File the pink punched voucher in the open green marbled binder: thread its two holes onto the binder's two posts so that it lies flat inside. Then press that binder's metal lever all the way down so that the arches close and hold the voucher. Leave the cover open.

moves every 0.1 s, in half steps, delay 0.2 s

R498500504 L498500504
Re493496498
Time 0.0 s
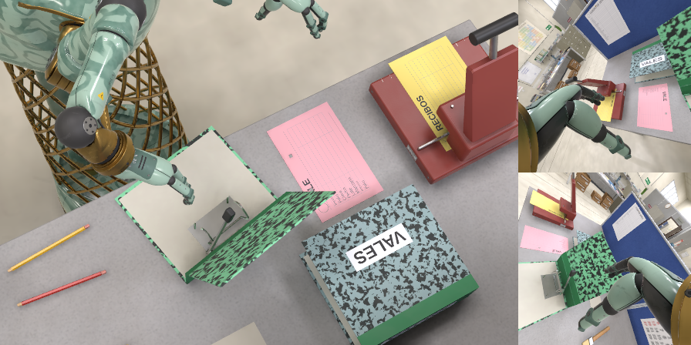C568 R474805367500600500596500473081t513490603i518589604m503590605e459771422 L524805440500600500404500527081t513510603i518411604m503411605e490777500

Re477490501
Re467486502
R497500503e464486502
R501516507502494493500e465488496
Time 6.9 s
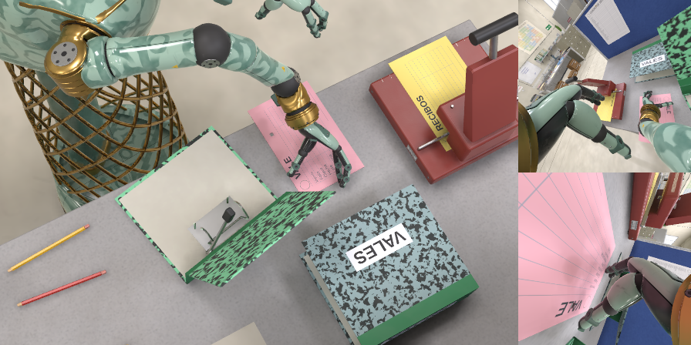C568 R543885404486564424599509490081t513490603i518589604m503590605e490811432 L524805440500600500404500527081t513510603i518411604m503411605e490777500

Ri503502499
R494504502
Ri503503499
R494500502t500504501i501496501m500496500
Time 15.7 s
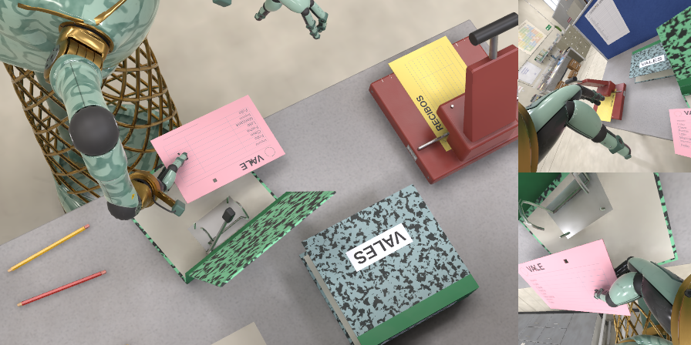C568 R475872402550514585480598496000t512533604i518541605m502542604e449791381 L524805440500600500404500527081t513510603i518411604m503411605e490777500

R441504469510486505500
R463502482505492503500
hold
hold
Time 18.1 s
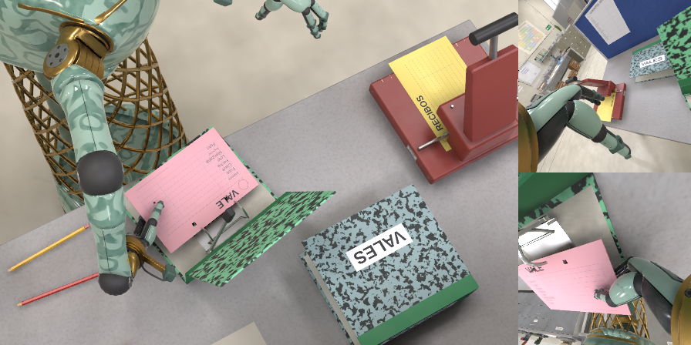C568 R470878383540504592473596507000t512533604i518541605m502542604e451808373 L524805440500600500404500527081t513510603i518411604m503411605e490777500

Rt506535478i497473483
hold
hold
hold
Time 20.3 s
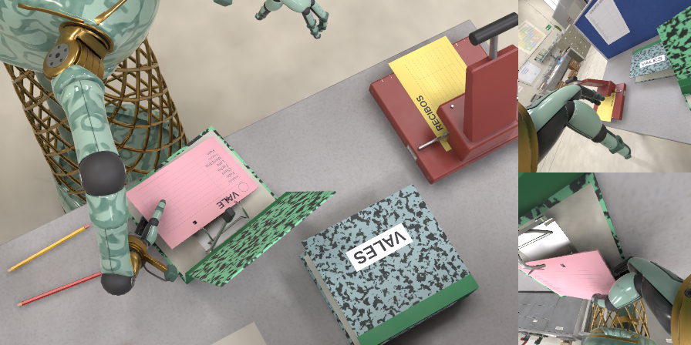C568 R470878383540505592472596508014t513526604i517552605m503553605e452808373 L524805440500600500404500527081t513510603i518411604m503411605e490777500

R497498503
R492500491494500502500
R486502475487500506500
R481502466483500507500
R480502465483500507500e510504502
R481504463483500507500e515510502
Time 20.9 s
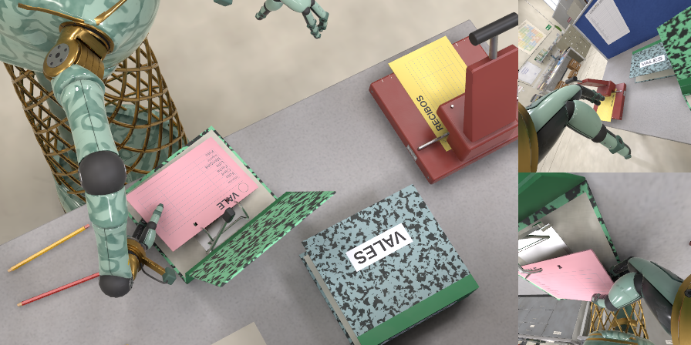C568 R468878380540510591469595503014t513526604i518552605m503553605e452807373 L524805440500600500404500527081t513510603i518411604m503411605e490777500

R482504465483500507500e510508502
R482486465487502506500
R482462465490506506500
R490450477490524509500
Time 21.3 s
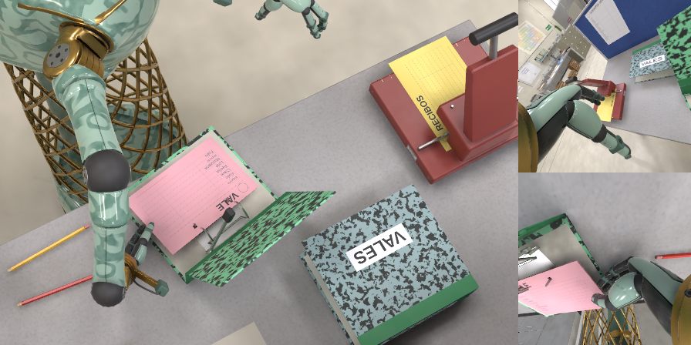C568 R464880370539525589463592490014t513526604i518552605m503553605e453807374 L524805440500600500404500527081t513510603i518411604m503411605e490777500

R502450496489546515500
R511452509489558521500
R515454514490562522500
R519452513493562522500
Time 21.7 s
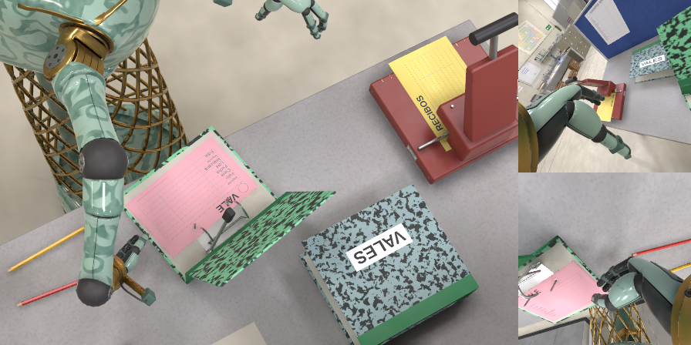C568 R464870365556537574452588493014t513526604i518552605m503553605e455795380 L524805440500600500404500527081t513510603i518411604m503411605e490777501

R523448511496562522500
R529446512500562524500
R533446513503562524500
R539448514504562523500
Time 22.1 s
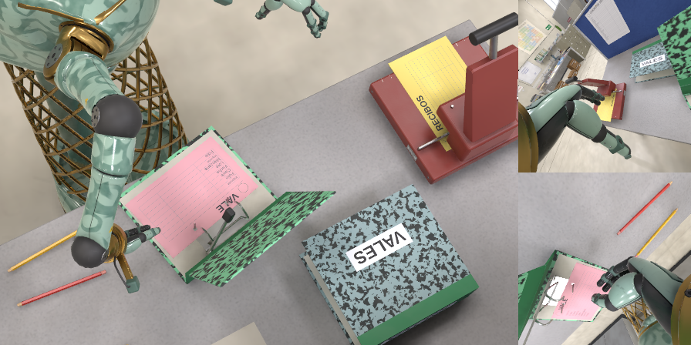C568 R469859366576552539439578515014t513526604i518552605m503553605e462785393 L524805440500600500404500527081t513510603i518411604m503411605e490777500

R542452514507562523500
R546462513510562520500e528498547
R547470511513562518500
R552484507513556515500
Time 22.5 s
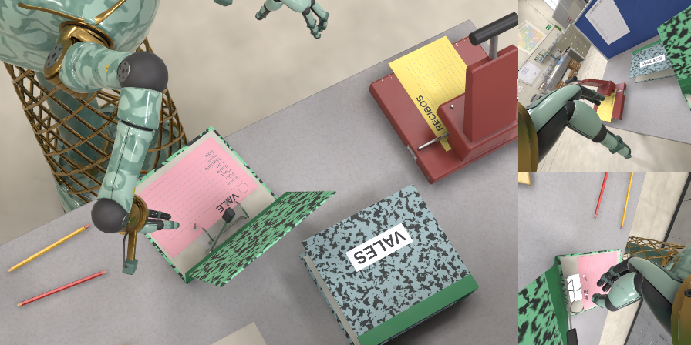C568 R479849367575566504441565547014t513526604i518552605m503553605e470782407 L524805440500600500404500527081t513510603i518411604m503411605e490777500

R558502505512546513500
R554514500509530508500
R540520497
R521514497
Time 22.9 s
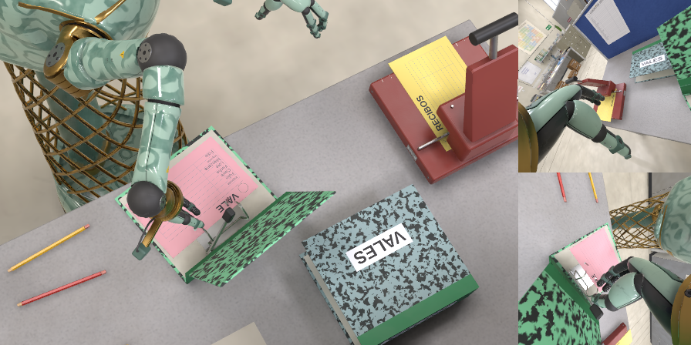C568 R489847367566574484455555571014t513526604i518552605m503553605e475785411 L524805440500600500404500527081t513510603i518411604m503411605e490777500

R506504500499500499500
hold
R496498504
R498500504t500501500i500498500m500498500
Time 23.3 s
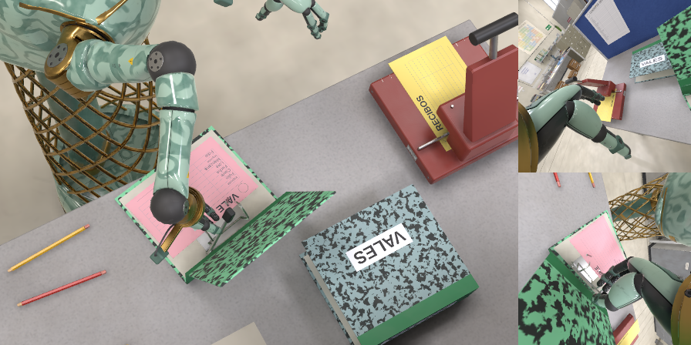C568 R495850366564575482459553574014t513526604i518552605m503553605e477787410 L524805440500600500404500527081t513510603i518411604m503411605e490777500

R509504513t500503500i500496500m500495500
R525512526
R535516536t500503500i500495500m500495500
R539520541t500503500i500495500m500495500
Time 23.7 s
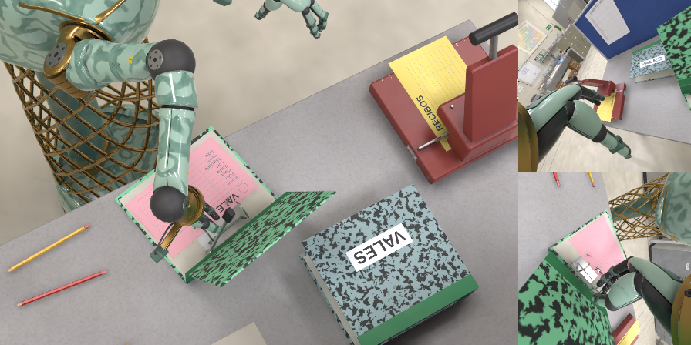C568 R497850368564575482459553574010t513527604i518550605m503550605e478788413 L524805440500600500404500527081t513510603i518411604m503411605e490777500

R540524539t500503500i500495500m500496500
R536528538t499503500i500495500m500496500
R532534533t499503500
R531538532t500503500
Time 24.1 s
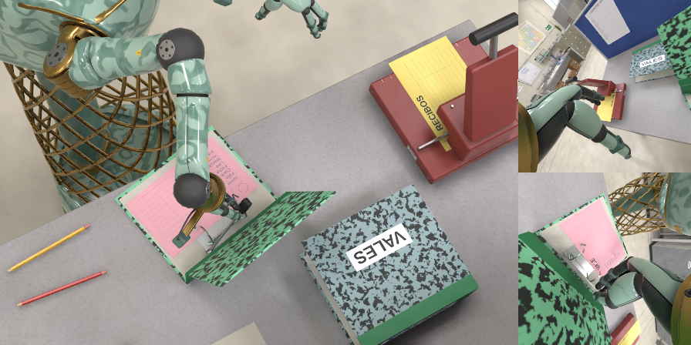C568 R505855375564575482459553574002t513530604i518545605m503544605e481790418 L524805440500600500404500527081t513510603i518411604m503411605e490777500

R526540530t500503500
R522544528t500504500e511518504
R518542524t500504500e507514496
R513536518t501506498i499494498m500498499e506514492
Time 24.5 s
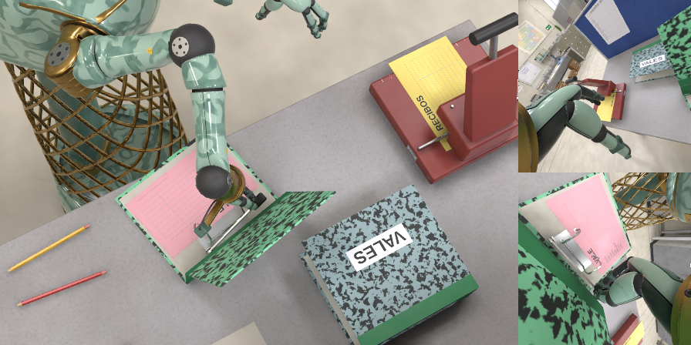C568 R513864382564575482459553574000t513533604i518542606m503542605e485795422 L524805440500600500404500527081t513510603i518411604m503411605e490777500

R509532513t502515493i498489495m500494497e504510486
R508532512t501506498i499494498m500497499e505512488
R505530509t501502499i500497499m500499500
R504526507i501498499
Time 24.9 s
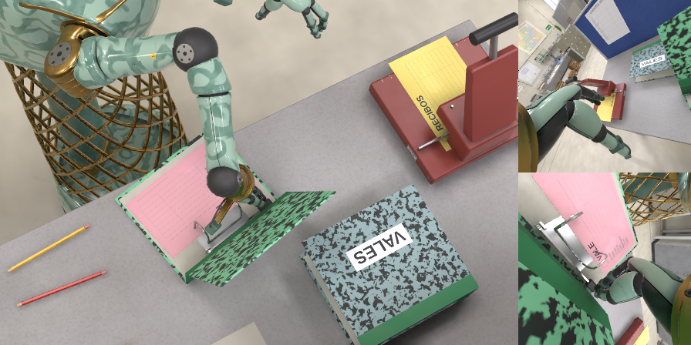C568 R516872385564575482459553574000t512535604i518542605m503541605e485796421 L524805440500600500404500527081t513510603i518411604m503411605e490777500

R502516506t501502499
R498506504
hold
Rt501503499
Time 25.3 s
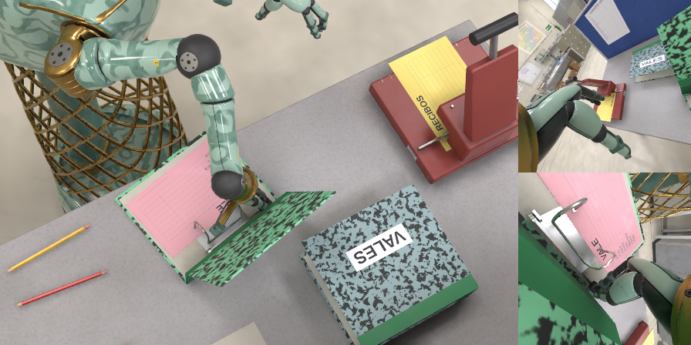C568 R517878386564575482459553574000t512534604i518540605m503541605e486799420 L524805440500600500404500527081t513510603i518411604m503411605e490777500

hold
R494484508t501498500i500505501m500505501e494488500
R486464515t500487500i502519503m500513501e484468506
R477450523t500479500i500527501m499523501e474452510
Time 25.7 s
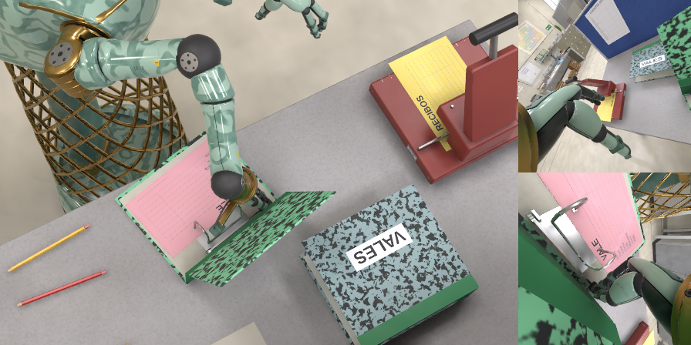C568 R517876387564575482459553574000t512533604i518540605m503541605e486798420 L524805440500600500404500527081t513510603i518411604m503411605e490777500

R472440525t500479500i500525500m500522500e463442509
R462434526i499517499e451436506
R450432525i499508498m501508499e444438509
R446432524t501498500i499502499e448450522
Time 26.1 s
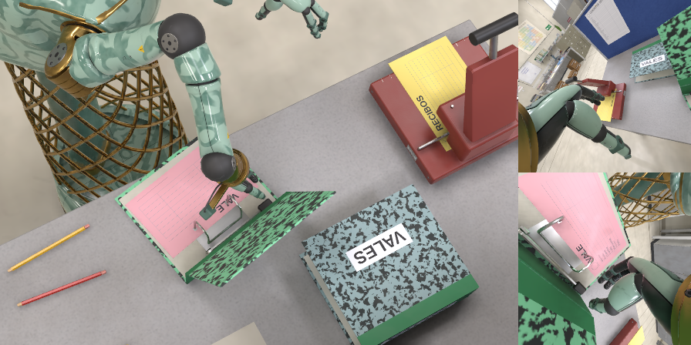C568 R511864391564574481459554574040t512513604i518565606m503564606e477784423 L524805440500600500404500527081t513510603i518411604m503411605e490777500

R449436521t501500500e456464531
R459448517
R471464515
R484480509
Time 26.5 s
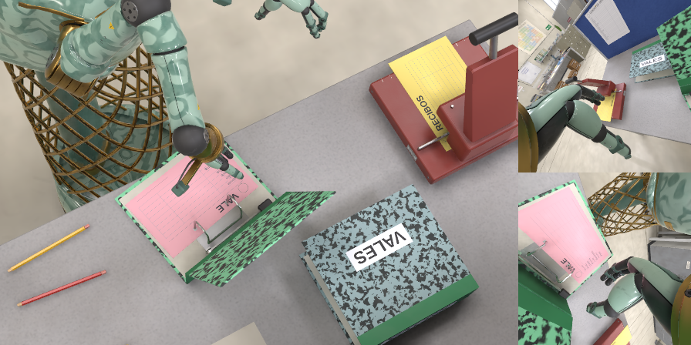C568 R500850395564574481459554574044t513511604i517567605m504567605e466775430 L524805440500600500404500527081t513510603i518411604m503411605e490777500

R493492504
hold
hold
hold
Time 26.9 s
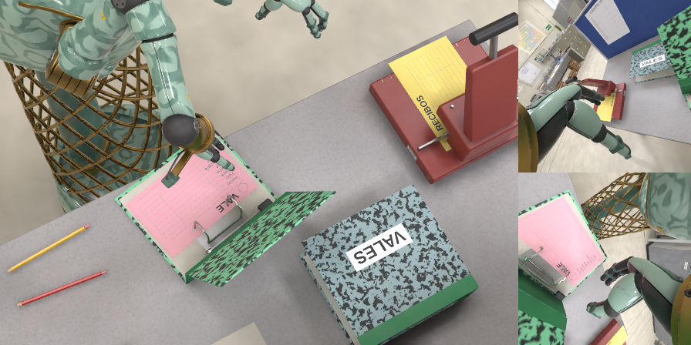C568 R498848396564575482459553574044t513511604i517567605m504568605e464774432 L524805440500600500404500527081t513510603i518411604m503411605e490777500

hold
hold
hold
hold
hold
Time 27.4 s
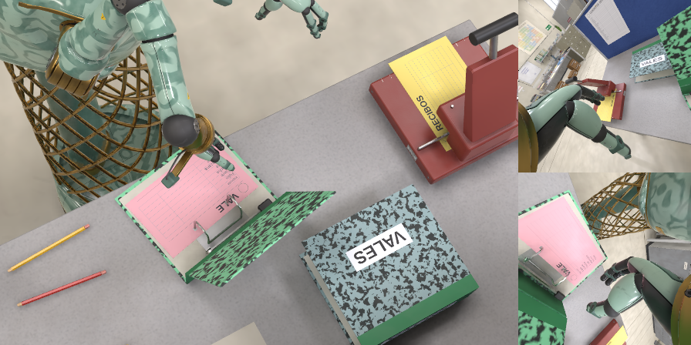C568 R498848396564575482459553574044t513511604i517567605m504568605e464774432 L524805440500600500404500527081t513510603i518411604m503411605e490777500

hold
hold
hold
hold
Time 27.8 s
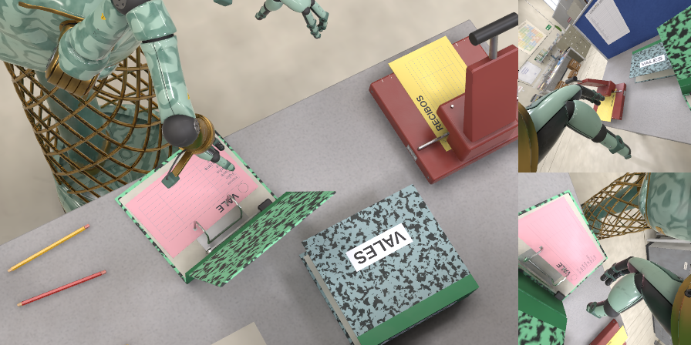C568 R498848396564575482459553574044t513511604i517567605m504568605e464774432 L524805440500600500404500527081t513510603i518411604m503411605e490777500

hold
hold
hold
hold
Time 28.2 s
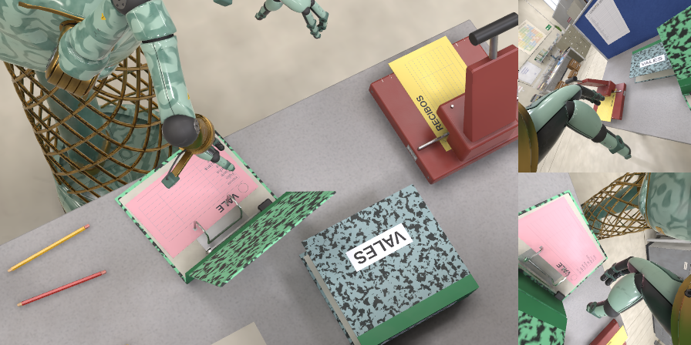C568 R498848396564575482459553574044t513511604i517567605m504568605e464774432 L524805440500600500404500527081t513510603i518411604m503411605e490777500

done
